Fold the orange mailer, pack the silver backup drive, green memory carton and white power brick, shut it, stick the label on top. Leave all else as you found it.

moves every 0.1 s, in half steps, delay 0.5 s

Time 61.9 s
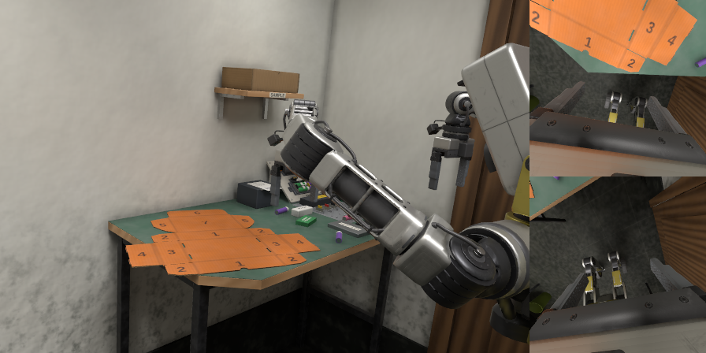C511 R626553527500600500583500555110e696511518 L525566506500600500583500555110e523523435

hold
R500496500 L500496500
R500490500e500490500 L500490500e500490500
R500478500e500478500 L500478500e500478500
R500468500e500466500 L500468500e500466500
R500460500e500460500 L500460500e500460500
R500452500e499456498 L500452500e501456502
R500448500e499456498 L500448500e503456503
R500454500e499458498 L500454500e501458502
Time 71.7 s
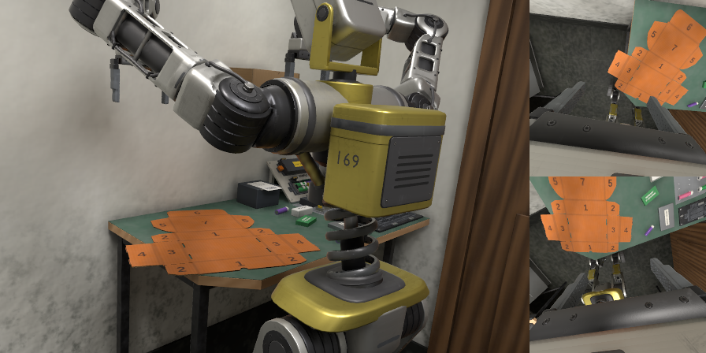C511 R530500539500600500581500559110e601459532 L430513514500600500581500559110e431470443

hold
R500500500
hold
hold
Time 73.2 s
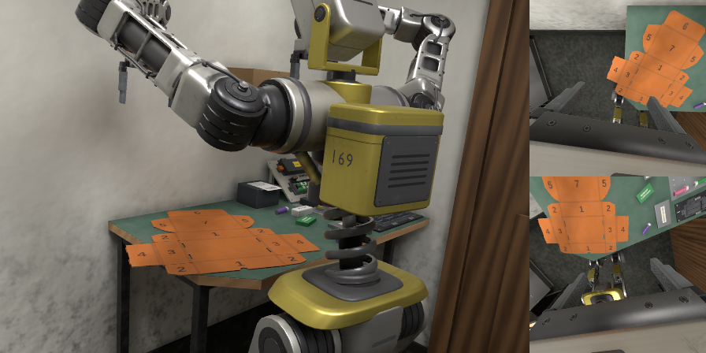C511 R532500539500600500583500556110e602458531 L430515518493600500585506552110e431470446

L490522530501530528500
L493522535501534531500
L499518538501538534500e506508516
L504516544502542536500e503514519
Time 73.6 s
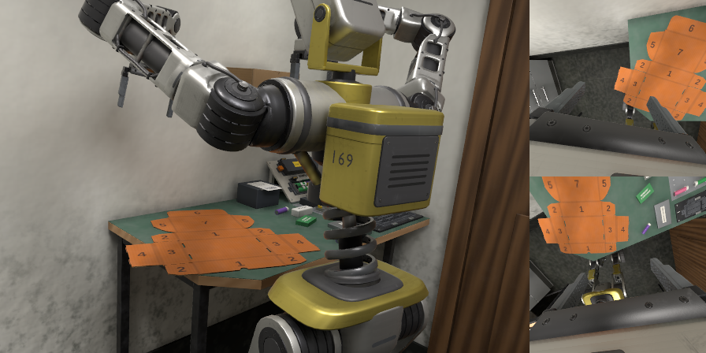C511 R532500539500600500583500556110e602458531 L428520523476597503590521538110e431472449

L509514550503546537500e503514519
L515512553503550537500e505514517
L523508557503552537500e503516516
L533502562506554537500e503516516
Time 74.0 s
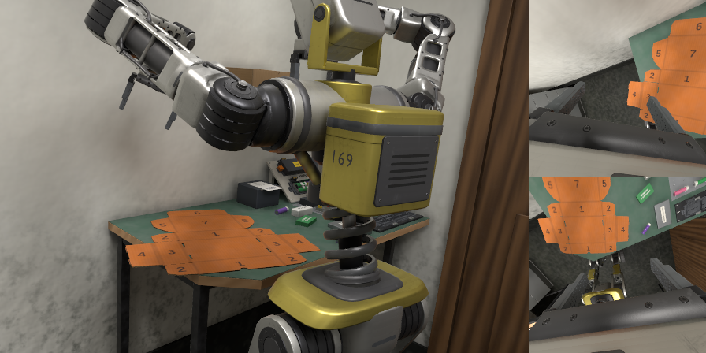C511 R532500539500600500583500556110e602458531 L426524529458590511590540518110e432473452

L541494565509556537500e499518514
L545488564512558538500e496522511
L550478563515558538500e492524507
L551468559517556538500e489528502
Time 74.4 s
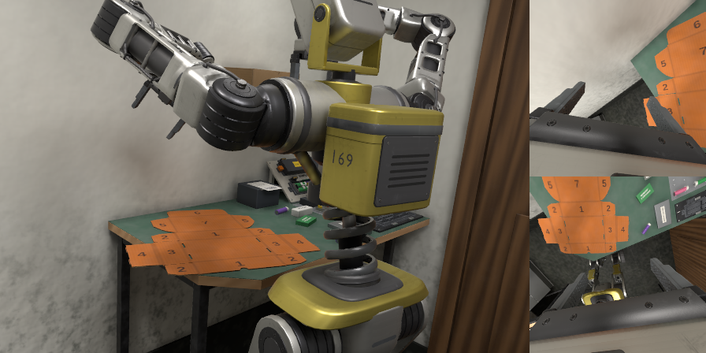C511 R532500539500600500583500556110e602458531 L429527540442576531577563489110e433476457

L547456554522552537500e485530498
L542444548525550537500e481532490
L533432540527546540500e477534486
L524424527530540543500e474536480
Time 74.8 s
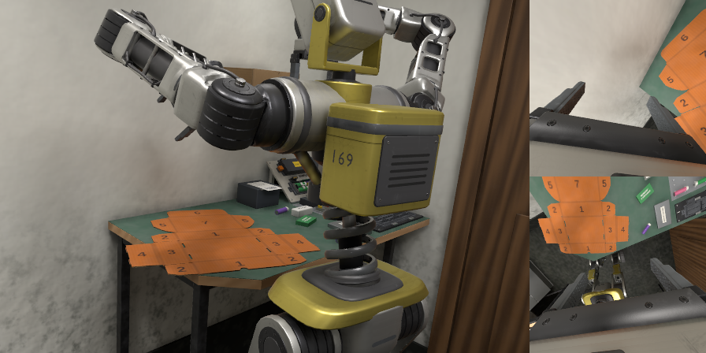C511 R532500539500600500583500556110e602458531 L438526554443555561545583467110e433480460

L512418516532534546500e473538476
L505418506534530550500e472540471
L499418496533524556500e474542470
L495424483531518560500e474540464
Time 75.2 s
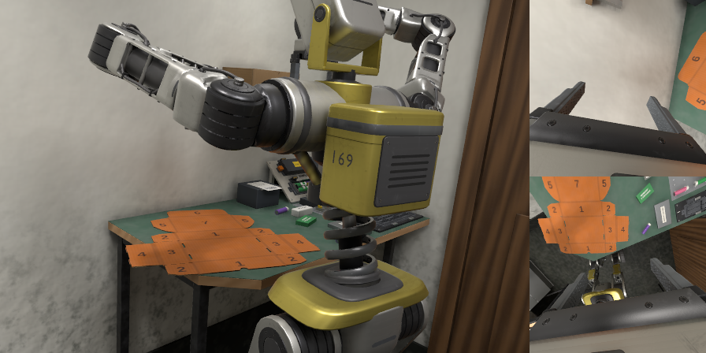C511 R532500539500600500583500556110e602458531 L449513566463525589501597474110e429488459

L493432474528514563500e477540464
L494442468525510568500e477534459
L494456466524504572500e480534459
L494472466520500578500e484536464
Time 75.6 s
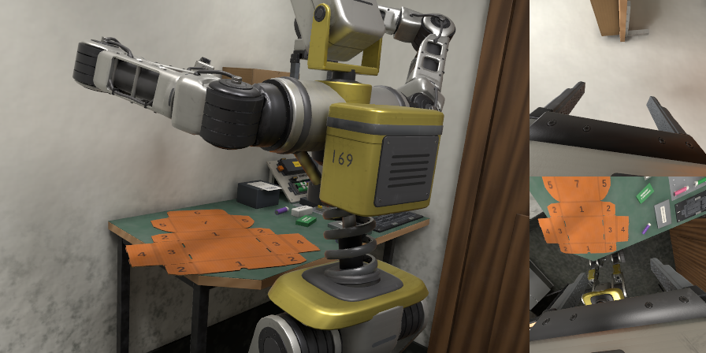C511 R532500539500600500583500556110e602458531 L451495568481491598461592501110e423496453

L496490469516498585500e484534461
Re500500500 L500514473510496593500e490530464
L505546485500494603500e493528471
L507578499491494611500e496524480
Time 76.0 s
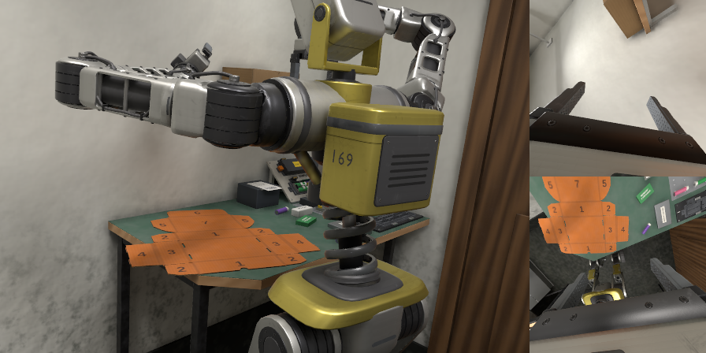C511 R532500539500600500583500556110e602458531 L449483561500467594422559520110e418504444

L508604509483498611500
L509618513476504603500e502516506
L506624510472512596500e505514514
L504624505470518590500e505502517
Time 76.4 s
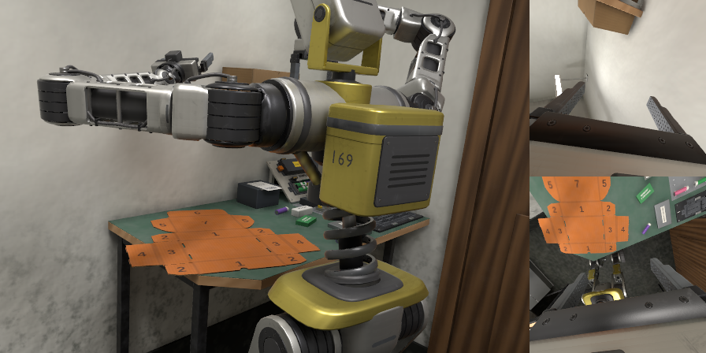C511 R532500539500600500583500556110e602458531 L449484556519466592402502521110e416509438

L499622496470522585500e506500522
L494616487469526577500e506502519
L490610480470530572500e507504520
L485602471470534566500e507502520
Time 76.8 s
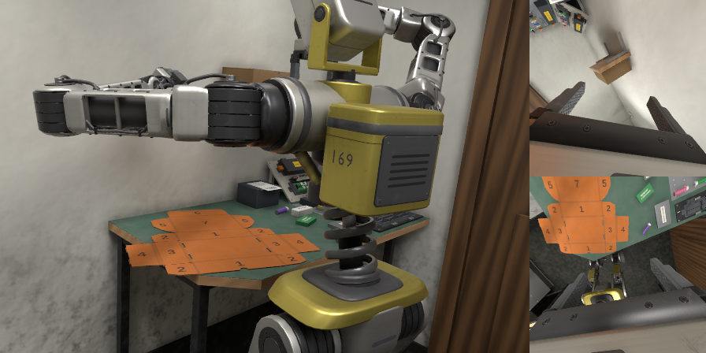C511 R532500539500600500583500556110e602458531 L451507558534502594431433526110e416513436

L481594466468536560500e507498520
L477584462468536555500e507498520
L476572457470536550500e507504517
L473562454470536545500e507502517
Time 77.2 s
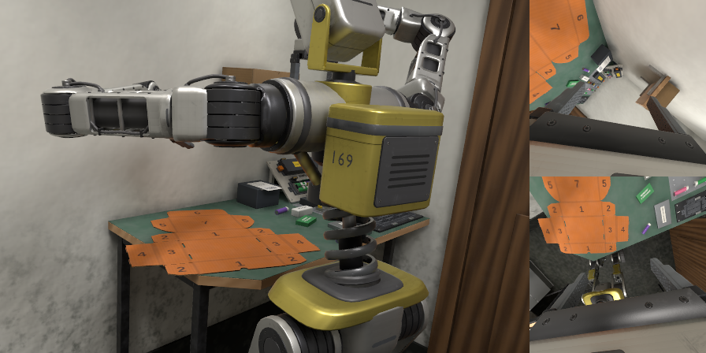C511 R532500539500600500583500556110e602458531 L450536556534549580495416554110e417514441

L473554454469536538500e507500517
L473546454470534532500e507502517
L473536454471532528500e506502513
L475530456474530525500e505498512
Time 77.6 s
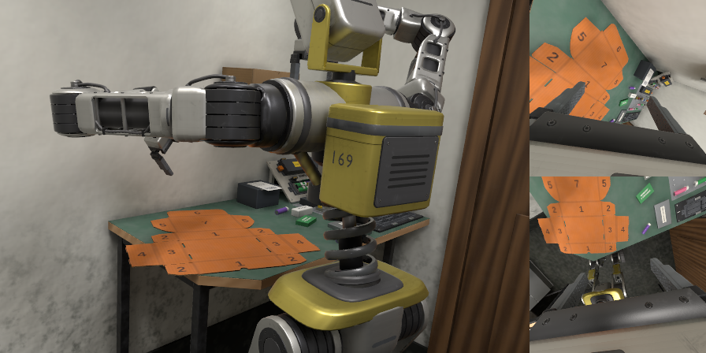C511 R532500539500600500583500556110e602458531 L445555548526578557544438565110e419515445

L476524460476528521500e505496512
L480518465476524518500e506500513
L482514468478520514500e506502513
L485510471481518512500e505504509
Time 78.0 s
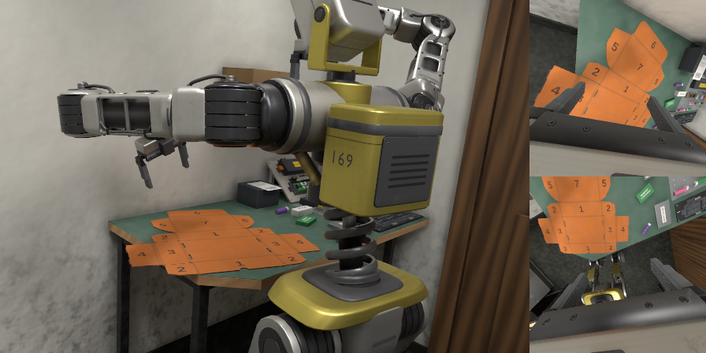C511 R532500539500600500583500556110e602459531 L440564539517592535570464562110e420515448

L486508475484516509500
L488506481487514506500
L491504484490510506500
L494502490493506504500
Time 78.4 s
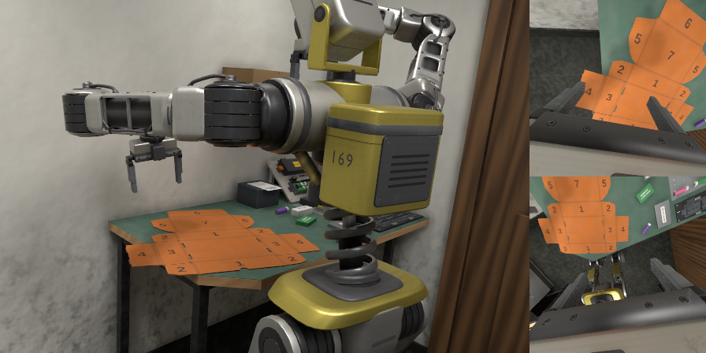C511 R532500539500600500583500556110e602458531 L434569529506599513587489549110e421515451

L498500494496504501500
L499500498
hold
hold
